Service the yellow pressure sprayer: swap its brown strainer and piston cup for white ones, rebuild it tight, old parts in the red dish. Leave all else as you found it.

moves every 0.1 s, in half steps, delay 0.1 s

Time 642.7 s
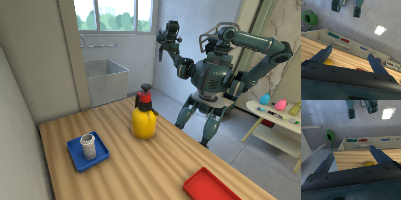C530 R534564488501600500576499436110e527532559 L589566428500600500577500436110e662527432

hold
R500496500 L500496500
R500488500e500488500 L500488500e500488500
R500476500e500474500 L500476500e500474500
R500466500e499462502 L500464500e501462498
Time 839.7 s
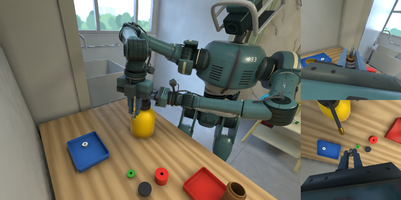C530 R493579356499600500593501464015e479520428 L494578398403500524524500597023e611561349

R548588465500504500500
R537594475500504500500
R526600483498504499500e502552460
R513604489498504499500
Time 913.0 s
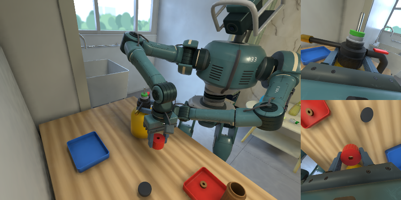C530 R514604351500600500410500457051e481527415 L494595399403500524524500597067e610570354

R474426577502462501500
R475426576502462501500
R475426576502462501500
R474426577502460501500
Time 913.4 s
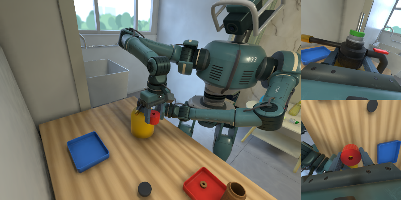C530 R509588367500600499425499433051e476526434 L494595399403500524524500597067e610570354

R474426577503460499500
R475426576503462499500
R475428576502462501500
R474446577502462501500
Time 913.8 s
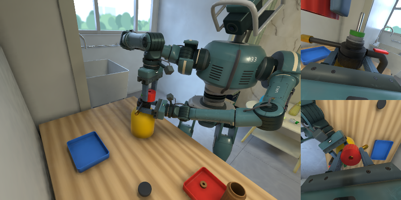C530 R504573384501600499448500415051e474530452 L494595399403500524524500597067e610570354

R476472574502462501500
R485528547502462501500
R492572518502458501500
R498562503504436500500
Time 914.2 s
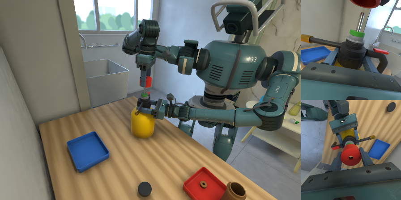C530 R500568398500600499474499403051e475539464 L494595399403500524524500597067e610570354

R500522500502416501500
R501502498500406500500
R500498500500404500500
R500500500500402500500
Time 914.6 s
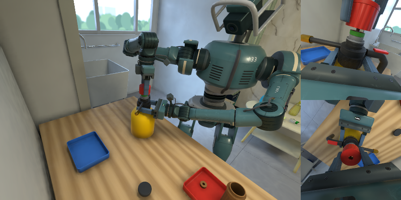C530 R500576398500600500530500405051e475541466 L494595399403500524524500597067e610570354

R500500500500402500500
R500500500502404501500
R500500500502404501500
R500500500500402500500
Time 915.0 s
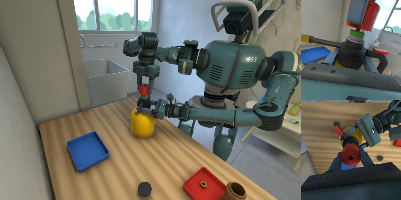C530 R500576398500600500585500448051e475541466 L494595399403500524524500597067e610570354

R500500500500410500500
R500500500500444500500
R500500500500478500500
hold
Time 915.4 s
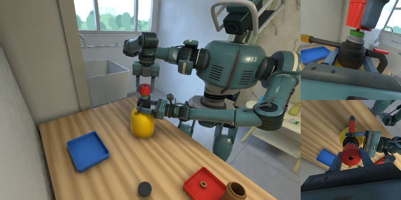C530 R500576398500600500600500505051e475542466 L494595399403500524524500597067e610570354

hold
hold
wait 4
R500502500
R502506501
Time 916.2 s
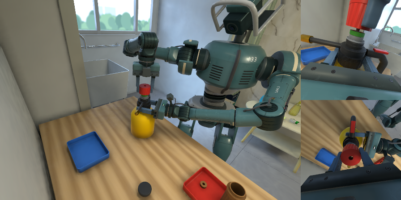C530 R500576398500600500600500507051e475542466 L494595399403500524524500597067e610570354

R501514503
R501520503
R500518500
R500514500
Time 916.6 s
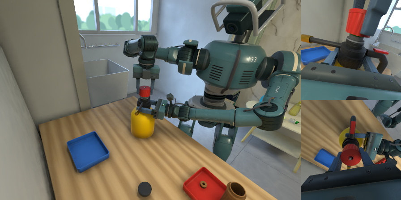C530 R500579398500600500600500507051e476542467 L494595399403500524524500597067e610570354

hold
R500502500
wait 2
R500502500
hold
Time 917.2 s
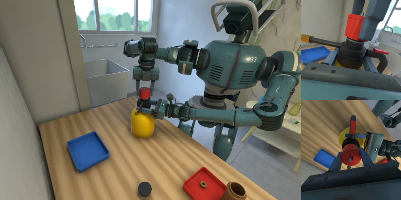C530 R500580398500600500600500507051e476543467 L494595399403500524524500597067e610570354

R500506500
R500510500
R500510500
R500508500
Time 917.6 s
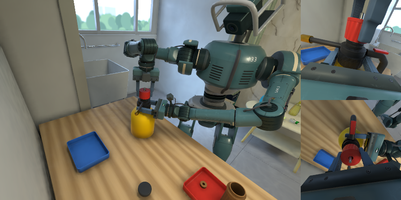C530 R500582398500600500600500507051e476543467 L494595399403500524524500597067e610570354

R500506500
hold
hold
R500506500500516500500
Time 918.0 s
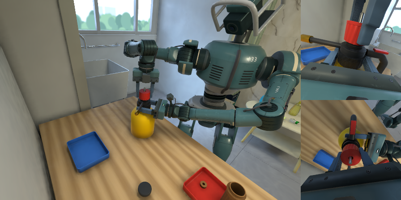C530 R500582398500600500600500507051e476543467 L494595399403500524524500597067e610570354

R500506500500538500500
R500506500500568500500
R500506500498596499500
R500508500498610499500
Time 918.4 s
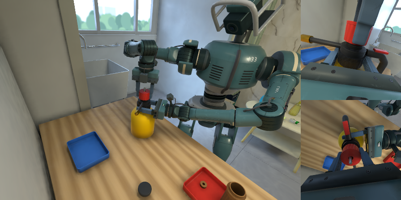C530 R500583398500600500596500471051e476543467 L494595399403500524524500597067e610570354

R502508501500614500500
R500508500498614499500
R500508500498612499500
R500508500497614501500
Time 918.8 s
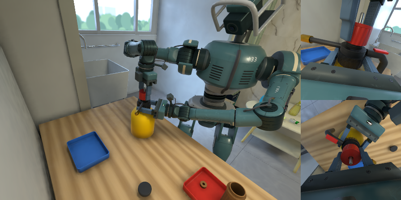C530 R500583398500600500543500410051e476543467 L494595399403500524524500597067e610570354

R500508500497614501500
R500508500497614501500
R500508500497614501500
R500508500497614501500
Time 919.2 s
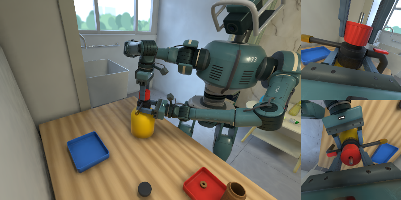C530 R500583398500600501463501407051e476543467 L494595399403500524524500597067e610570354

R500508500497614501500
R500508500499614502500
R500508500499614502500
R500508500499612502500
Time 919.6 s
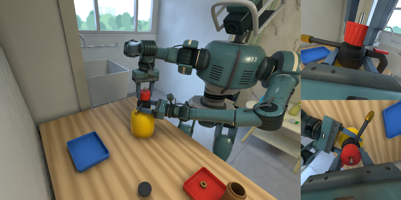C530 R500583398500600501406501465051e476543467 L494595399403500524524500597067e610570354

R500508500499612502500
R500508500499614502500
R500508500499614502500
R500508500499614502500
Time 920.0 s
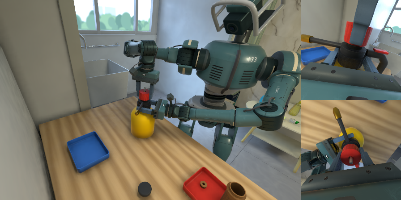C530 R500583398501600500411500545051e476543467 L494595399403500524524500597067e610570354

R500508500499614502500
R500508500499614502500
R500508500500614500500
R500508500500614500500
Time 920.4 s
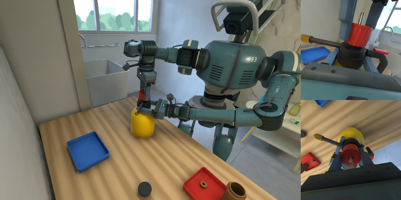C530 R500583398500600500473500596051e476543468 L494595399403500524524500597067e610570354

R500508500500614500500
R500508500500612500500
R500506500500608500500
R500504500500584500500
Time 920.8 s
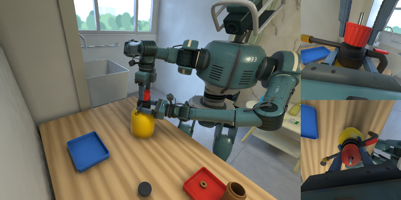C530 R500583398500600500552500586051e476543468 L494595399403500524524500597067e610570354

R500502500500556500511
R500502500500528500500
R500500500
hold
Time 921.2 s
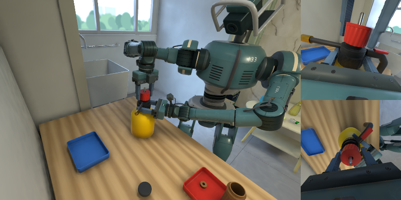C530 R500583398500600500578500562062e476543467 L494595399403500524524500597067e610570354

R500500500500498500500
R500500500500484500500
R500500500500464500500
R502500501500430500500
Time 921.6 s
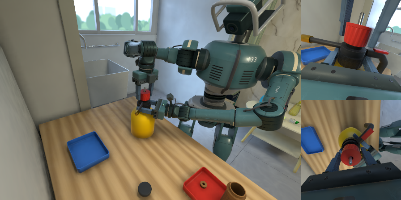C530 R500583398500600500573500569062e476543467 L494595399403500524524500597067e610570354

R502500501500402500500
R500500500500390500500
R500500500501388503500
R500500500501386503500
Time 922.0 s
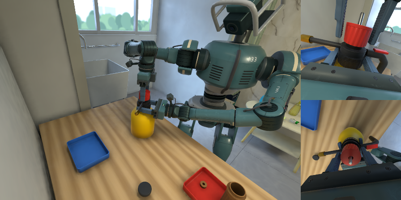C530 R500583398500600500511500599062e476543468 L494595399403500524524500597067e610570354

R500500500500386500500
R499500502501388498500
R499500502500388500500
R500500500500386500500
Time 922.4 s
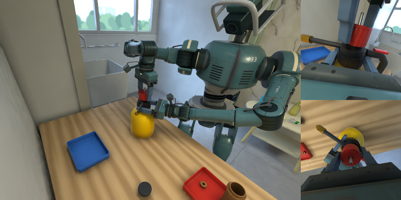C530 R500583398500600500434500575062e476543468 L494595399403500524524500597067e610570354

R500500500502386501500
R500500500502386501500
R500500500500386500500
R500500500500388500500
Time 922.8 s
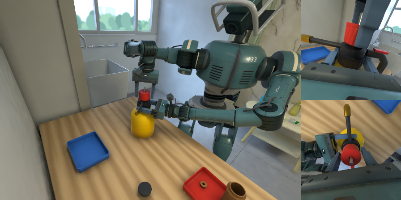C530 R500583398500600501400500500062e476543467 L494595399403500524524500597067e610570354

R500500500500388500500
R500500500500386500500
R500500500500386500500
R500500500500386500500
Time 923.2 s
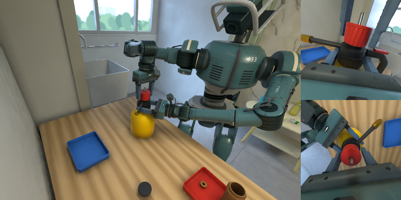C530 R500583398500600500433500426062e476543468 L494595399403500524524500597067e610570354

R500500500500388500500
R500500500502386501500
R500502500502386501500
R500500500500386500500
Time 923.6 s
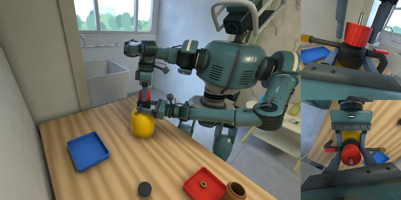C530 R500583398500600500510500401062e476543468 L494595399403500524524500597067e610570354

R500500500500388500500
R500500500502388501500
R500500500502386501500
R500500500500386500500
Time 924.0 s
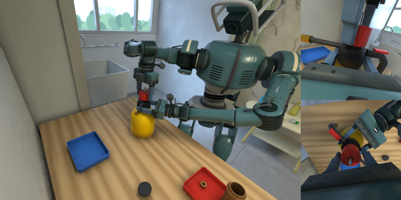C530 R500583398500600500580501440062e476543467 L494595399403500524524500597067e610570354

R500500500500392500500
R500500500500418500500
R500500500500446500500
R500500500500474500500
